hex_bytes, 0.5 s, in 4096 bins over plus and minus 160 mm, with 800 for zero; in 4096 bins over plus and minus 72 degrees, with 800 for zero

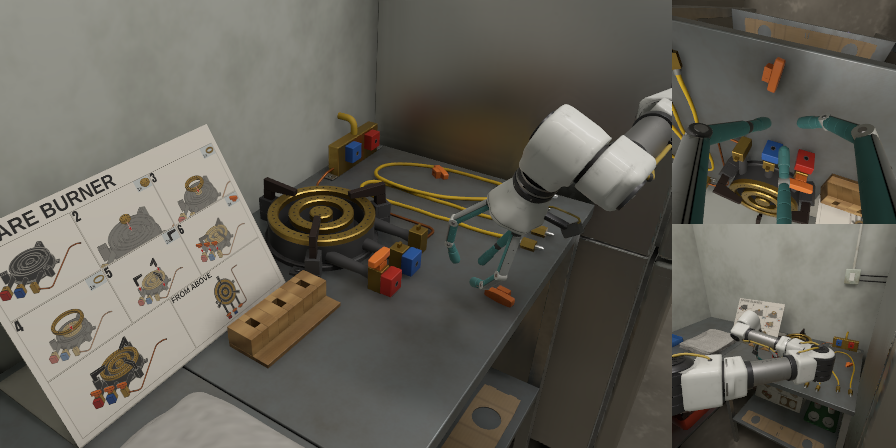R 218 592 815, -23 90 36, -81 3 -59, 39, tips 0 -25 200, 22 13 199, -22 13 199. Base. Camera 1489, 0 53 85, 100 0 0

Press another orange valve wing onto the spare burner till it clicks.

93264989A95C94EB89C7A800800800800800800800800800800800800
